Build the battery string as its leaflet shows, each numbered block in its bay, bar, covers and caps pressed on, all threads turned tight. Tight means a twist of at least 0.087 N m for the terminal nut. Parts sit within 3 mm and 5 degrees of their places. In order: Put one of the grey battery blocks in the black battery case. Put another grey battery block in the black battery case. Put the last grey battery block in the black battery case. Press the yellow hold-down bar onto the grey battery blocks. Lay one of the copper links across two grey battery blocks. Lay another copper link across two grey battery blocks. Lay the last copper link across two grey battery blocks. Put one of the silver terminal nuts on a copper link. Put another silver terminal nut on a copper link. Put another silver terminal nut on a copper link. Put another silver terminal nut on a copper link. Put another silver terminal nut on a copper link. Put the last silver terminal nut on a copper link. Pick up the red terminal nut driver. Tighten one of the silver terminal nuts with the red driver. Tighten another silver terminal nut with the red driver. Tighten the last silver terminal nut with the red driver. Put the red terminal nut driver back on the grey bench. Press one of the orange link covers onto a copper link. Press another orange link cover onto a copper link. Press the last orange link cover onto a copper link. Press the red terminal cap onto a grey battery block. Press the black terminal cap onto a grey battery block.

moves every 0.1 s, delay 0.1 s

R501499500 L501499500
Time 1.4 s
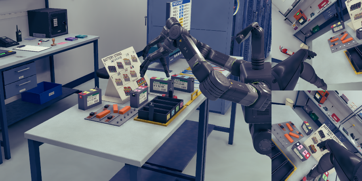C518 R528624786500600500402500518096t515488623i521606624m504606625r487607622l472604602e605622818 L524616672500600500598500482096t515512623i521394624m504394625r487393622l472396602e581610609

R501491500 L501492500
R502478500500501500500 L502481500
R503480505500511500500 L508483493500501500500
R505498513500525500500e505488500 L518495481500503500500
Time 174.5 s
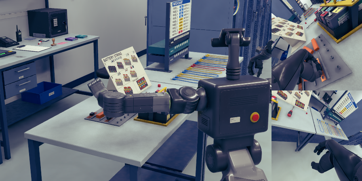C518 R673643768500600500453500588032t515524624i524571626m506570625r490540566l478539560e740635709 L466688719501600500458500409012t515474624i515437625m506456567r490460559l479460553e478637626

L514469504t502479494m500500497l500499498
L528467508
L541469513499501500500m500499498r499499499
L549471516
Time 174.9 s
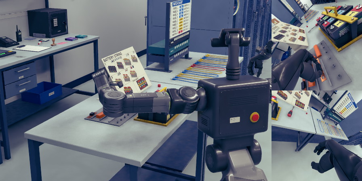C518 R673643768500600500453500588032t515524624i524571626m506570625r490540566l478539560e740635709 L474676721501600500458501409012t515474624i515437625m507456564r490459557l478459551e478636626

L552473516500501500500
L552474516500502500500r500499499l500499499e499486515
L552474516e499482519
L552475516500501500500e500478523
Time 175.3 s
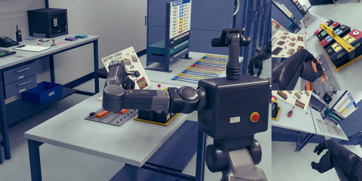C518 R673643768500600500453500588032t515524624i524571626m506570625r490540566l478539560e740635709 L495665728500600500456500410013t515474624i515437625m507455563r490458556l478458551e477632631

L549478515500501500500
L544484513
L530498509
L514510504
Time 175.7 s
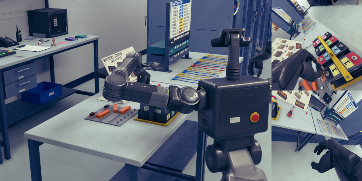C518 R673643768500600500453500588032t515524624i524571626m506570625r490540566l478539560e740635709 L515657734500600500455499411013t515474624i515437625m507455563r490458556l478458550e477623641

L503510501
hold
L499500499
hold
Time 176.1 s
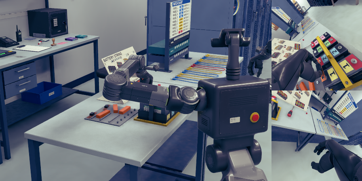C518 R673643768500600500453500588032t515524624i524571626m506570625r490540566l478539560e740635709 L517660734500600500455500411013t515474624i515437625m507455563r490458556l478458550e477623642

hold
L500499500500501500500
hold
hold
hold
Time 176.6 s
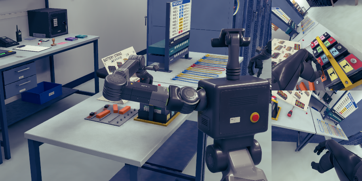C518 R673643768500600500453500588032t515524624i524571626m506570625r490540566l478539560e740635709 L517660734500600500454500411013t515474624i515437625m507455563r490458556l478458550e477623642

L500502501501500499500
L500504501
L499506501
L499506500
L500506500
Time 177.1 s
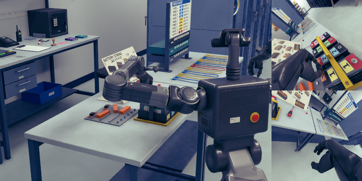C518 R673643768500600500453500588032t515524624i524571626m506570625r490540566l478539560e740635709 L517662735501600501454501411013t515474624i515437625m507455563r490458556l478458550e477624642

L500506500501500500500
hold
hold
hold
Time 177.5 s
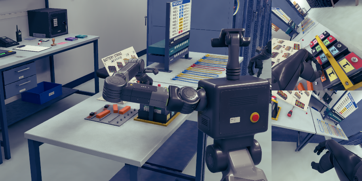C518 R673643768500600500453500588032t515524624i524571626m506570625r490540566l478539560e740635709 L517664735501600501454502411013t515474624i515437625m507455563r490458556l478458550e477625642

hold
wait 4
L500500500t501488497i502512497
Lt500499500i500501500
Lt500501500i500499500
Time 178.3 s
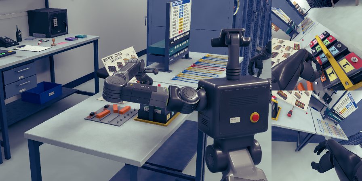C518 R673643768500600500453500588032t515524624i524571626m506570625r490540566l478539560e740635709 L517664735501600501454502411014t515475624i515436626m507455563r490458556l478458550e477625642

Lt500502500i500499500
Lt500502500i500498500
Lt500502500i500498500
Lt500507500i500491500m500501503r500502502l500501501
Li500490499m500500504r500502506l501502505
Lt500507500i500491499m500500506r500500505l500502504
Li500491500m500500506r500500504l501501506
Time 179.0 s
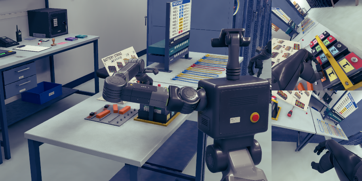C518 R673643768500600500453500588032t515524624i524571626m506570625r490540566l478539560e740635709 L517664735501600501454501411020t515479624i515431625m507456565r490459558l478459552e477625642

Lt500507500i499491500m500500506r500500502
Li499490501m500501505r500500502l501501504
L500494500t501508501i499490501r500500502l500500502
L500482500i499490502r500500502
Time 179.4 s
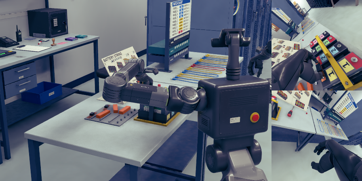C518 R673643768500600500453500588032t515524624i524571626m506570625r490540566l478539560e740635709 L517664735501600501454502411022t515480624i516429624m507456573r490459563l479461558e477625641

L493476503500499500500i499492501r500500502l500500501
L478479510500497500500t500499500i500501500
L463492517499496500500t499494500i500506500r500501501e501494508
L451508522499495500500i500506500e500498508
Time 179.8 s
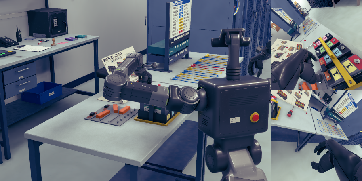C518 R673643768500600500453500588032t515524624i524571626m506570625r490540566l478539560e740635709 L513656736501600501456502410033t516486625i515420625m507457574r490459565l478461560e477623643

L446519524500494500500i500504500e500501511
L444524524500493501500e500502514
L444524524500493501500
L444524525500493501500
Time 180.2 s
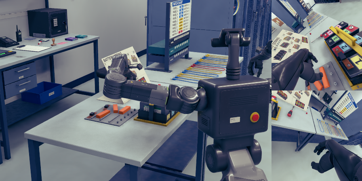C518 R673643768500600500453500588032t515524624i524571626m506570625r490540566l478539560e740635709 L492663746501600500464501407024t515480625i515426625m507457574r490460566l478461560e477623648

L446523524500494501500
L447522523501494501500
L453520520501494501500
L464515516500495501500
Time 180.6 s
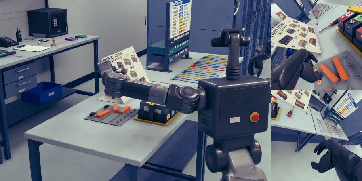C518 R673643768500600500453500588032t515524624i524571626m506570625r490540566l478539560e740635709 L469672756501600500472500404024t515480625i515426625m507457574r490460566l478461560e478625659

L479508510
L491503504
hold
hold
